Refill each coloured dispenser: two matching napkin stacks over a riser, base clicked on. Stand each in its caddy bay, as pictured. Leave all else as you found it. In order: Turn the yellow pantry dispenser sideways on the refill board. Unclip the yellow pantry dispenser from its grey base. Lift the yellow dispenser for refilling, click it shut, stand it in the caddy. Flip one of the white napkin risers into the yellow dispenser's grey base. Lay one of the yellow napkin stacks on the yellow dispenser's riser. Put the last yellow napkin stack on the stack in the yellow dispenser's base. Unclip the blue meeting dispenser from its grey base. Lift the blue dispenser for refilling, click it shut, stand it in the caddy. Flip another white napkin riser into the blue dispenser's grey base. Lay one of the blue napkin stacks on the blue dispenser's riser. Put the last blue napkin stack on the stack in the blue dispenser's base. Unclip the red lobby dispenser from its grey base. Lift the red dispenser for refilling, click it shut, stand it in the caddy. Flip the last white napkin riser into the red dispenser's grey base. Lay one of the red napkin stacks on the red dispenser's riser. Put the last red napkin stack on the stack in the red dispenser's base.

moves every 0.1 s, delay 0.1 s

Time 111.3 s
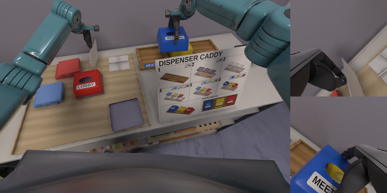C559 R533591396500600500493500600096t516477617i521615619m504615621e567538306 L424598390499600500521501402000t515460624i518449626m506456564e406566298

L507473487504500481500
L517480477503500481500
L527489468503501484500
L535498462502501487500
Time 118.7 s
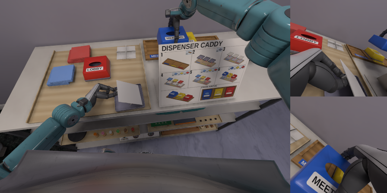C559 R533590396500600500493500600096t516477617i522615620m504615621e567538306 L463621328587543525530495405001t516466624i517445627m506455564e393597230

Lt499504500i498491498m500500506
Lt499500500i499498500m500500502
Lt500498500i499500500m500501505
Lt500495499i500503499m500501503
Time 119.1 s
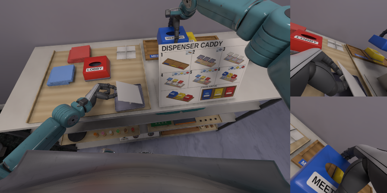C559 R533590396500600500493500600096t516477617i522615620m504615621e567538306 L463621328587543525530495405008t515470624i515436625m506456570e393597230

Lt500499500i500501500m500501504
Lt500499500i500501500
Lt500499500i500502500m500500499
L500501500501501500500m500500497
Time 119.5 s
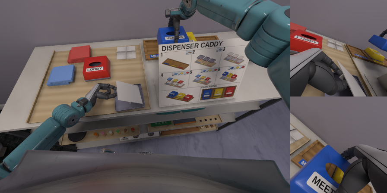C559 R533590396500600500493500600096t516477617i522615620m504615621e567538306 L463621328587543525530495405005t515467624i515438625m506457573e393597230

L499508500502506502500t500498500m500500497
L495515500503510504500t500501500i500499500m500500502
L491518501502510504500t500498500i500502500m500500502
L490518500501506505500t500502501i500500501m500500503
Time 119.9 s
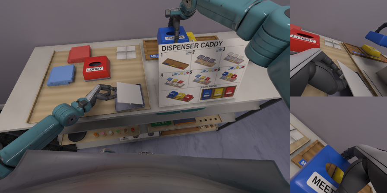C559 R533591396500600500493500600096t516477617i522615620m504615621e567538306 L461626328587546517519499402004t515467624i516439625m506457573e384590238

L490517499500503506500t500499500i500501500m500500501
L491515498499501506500t500498499i500502499m500500498
L490509498499500504500t500497499i500503499m500500497
L488503497500500503500m500500497
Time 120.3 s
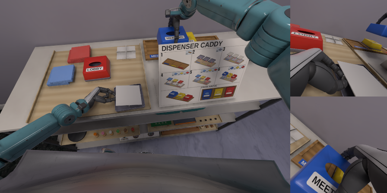C559 R533590396500600500493500600096t516477617i522615620m504615621e567538306 L457633328584552515517500401001t515465623i516441624m507457572e381587240

L487496497500500502500t500503501i500497501m500500502
L487490498499500503500
L492484498498500509500
L497480499497501516500m500500501
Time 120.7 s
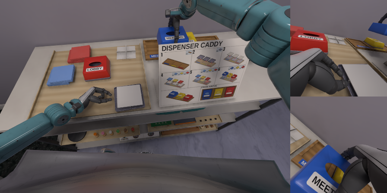C559 R533591396500600500493500600096t516477617i522615620m504615621e567538306 L452629327580558514517500401004t515467624i516439625m507457574e378583238

L502479500497501519500
L505481501497501519500
L509485501498501519500
L513487501498502519500
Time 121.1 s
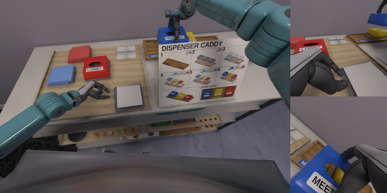C559 R533591396500600500493500600096t516477617i522615620m504615621e567538306 L453622326561579510515501401005t515468624i516439625m507457574e381586241

L515489502497503519500
L516491502497503519500
L516492501497503519500
L517492501497503519500
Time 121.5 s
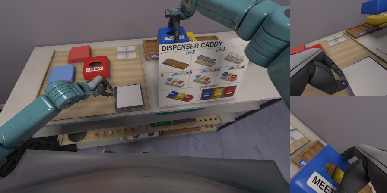C559 R533591396500600500493500600096t516477617i522615620m504615621e567538306 L459618327537593505511501401005t515468624i516439625m507457574e388591254

L517492501497504519500
L516492501498503518500
Rt499504501i499494502 L510495501499502512500
hold
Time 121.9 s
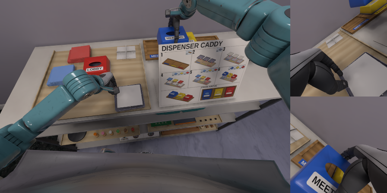C559 R533591396500600500493500600096t516477617i522615619m504615621e567538306 L464615327514599502507501400005t515468624i516439625m507457574e399594267

hold
hold
hold
L513512504499498504500t500506500i499494500
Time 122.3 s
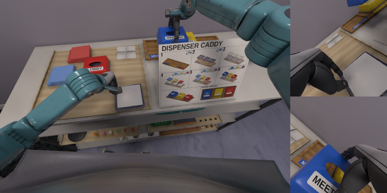C559 R533590396500600500493500600096t516478617i521615619m504615621e567538306 L464616327514599501507501400005t515468624i516439625m507457574e399594267

L525524508498496508500t500512500i499489500
L532528510499495509500t500516500i500484500
L530526510500495509500t500518500i500483500e538507515
L519516506t500518500i500482500
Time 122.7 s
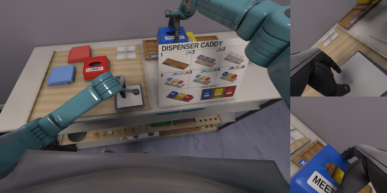C559 R533591396500600500493500600096t516478617i521615619m504615621e567538306 L475626331501600500513500401029t515484624i515422625m507457574e415598273

Rt497503501i499493503 Lt500518500i500483500
L501500499500500500500t500517500i500484500
L500500499
L500500500
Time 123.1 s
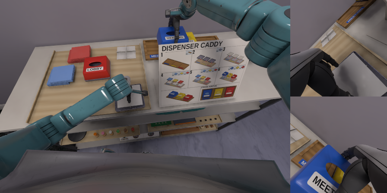C559 R533591396500600500493500600096t515477617i521615619m504615621e567538306 L477628332500600500514500401059t515504625i515402626m507457574e417598274

hold
hold
L499501501
hold
hold
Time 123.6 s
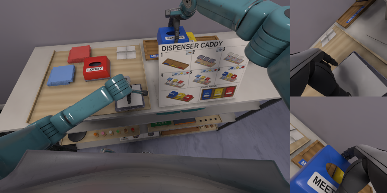C559 R533591396500600500493500600096t515477617i521615619m504615621e567538306 L476628332500600500514500401063t515507625i515400625m507457574e417598274

hold
L500507500501501500500
L500513499
L499512499501500500500
Rt500503501i500493503 L500507500
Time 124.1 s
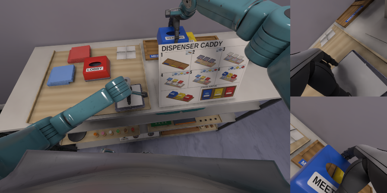C559 R533591396500600500493500600096t515477617i521615619m504615621e567538306 L476631332500600501513501401063t515507625i515400625m507457574e416599273

L499503498501496500500
L498502496500493500500
L499502496500494500500
hold
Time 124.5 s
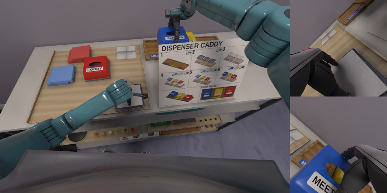C559 R533591396500600500493500600096t516477617i521615619m504615621e567538306 L476632331500600501519501402063t515506625i515400625m507457574e418600271

L500502499
hold
hold
L500488499
L500477499t502500499
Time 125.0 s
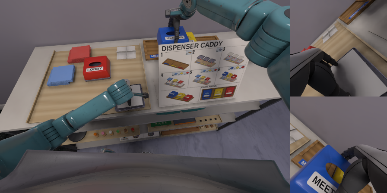C559 R533591396500600500493500600096t516477617i521615619m504615621e567538306 L476631331500600501521501402063t515506625i515400625m507457574e418600272

L500480500t501500500
hold
hold
hold
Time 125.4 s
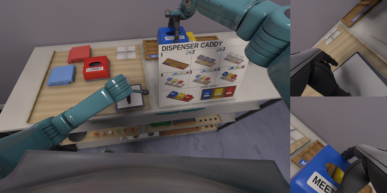C559 R533591396500600500493500600096t516477617i521615619m504615621e567538306 L476626331500600502521502402063t516506625i515400625m507457574e418599273

hold
hold
L501499500
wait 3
L495480502t499506498i500494498
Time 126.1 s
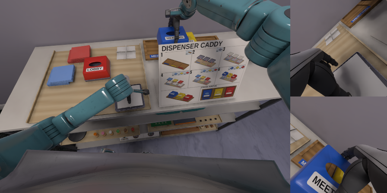C559 R533591396500600500493500600096t516477617i521615619m504615621e567538306 L476625331500600502521502402063t516506625i515400625m507457574e419599273

L486463505e492488515
L471468511499501500500
L457484516t500502500
L449494518
